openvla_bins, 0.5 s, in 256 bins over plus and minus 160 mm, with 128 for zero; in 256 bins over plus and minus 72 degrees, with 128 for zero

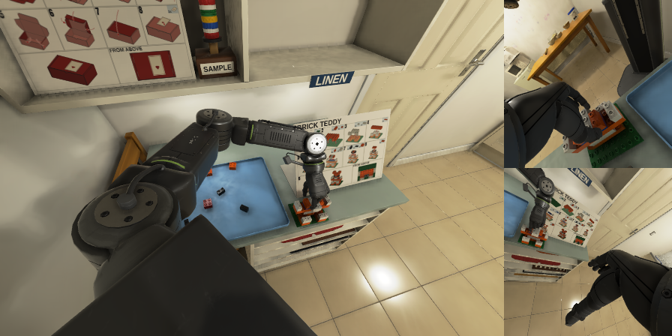R 379 180 169, 0 66 75, 34 -71 62, 81, tips 13 -10 103, 18 89 104, 3 90 105, -11 90 102, -24 88 86. L 194 113 581, 0 66 75, -24 -73 64, 25, tips 12 -13 104, 12 -64 105, 6 -38 54, -8 -35 48, -18 -35 44. Base. Head 43 49. Camera 612, 0 -66 -75

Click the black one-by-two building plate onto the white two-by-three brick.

128 128 128 128 128 128 255 128 128 128 128 128 128 128 128 128 128 128 128 128 128 128 128 122 120 128 128 128 80 128 127 128 128 128 128 128 128 132 128 128 132 129 129 131 128 128 128 128 128
